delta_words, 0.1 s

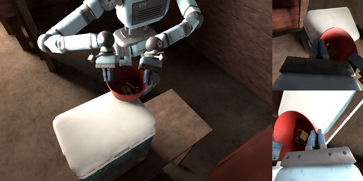R -102 584 542, 7 77 -63, -95 25 20, 7. L 76 573 520, -16 56 -82, -97 -25 1, 5. Camera 1089, 3 78 63, 100 -4 0

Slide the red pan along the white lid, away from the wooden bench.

R near 1 cw 1 close 7 L right 0 open 38
